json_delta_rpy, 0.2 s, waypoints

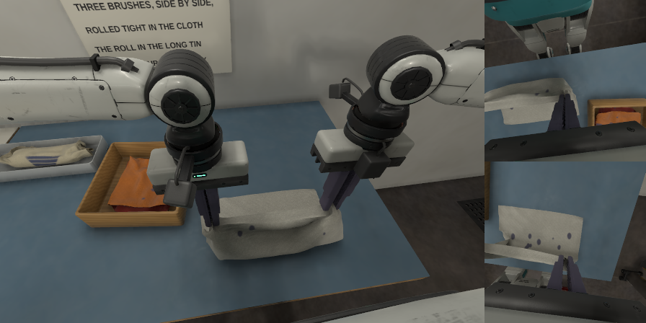R 326 -223 140, -8 4 -100, -5 -100 -3, 10. L 334 11 141, -7 0 -100, 4 100 0, 2. Base. Head -10 50. Camera 146 -13 519, 63 -11 -77, -18 -98 0

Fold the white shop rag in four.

{"right": {"position": {"x": 19.4, "y": -1.0, "z": -13.9}, "rotation": {"roll": 0.0, "pitch": -2.0, "yaw": 0.0}, "grip": 0.06}, "left": {"position": {"x": 20.2, "y": -0.7, "z": -13.9}, "rotation": {"roll": 0.2, "pitch": -1.6, "yaw": 0.0}, "grip": 0.03}, "head": {"pan": -0.1, "tilt": 0.0}}
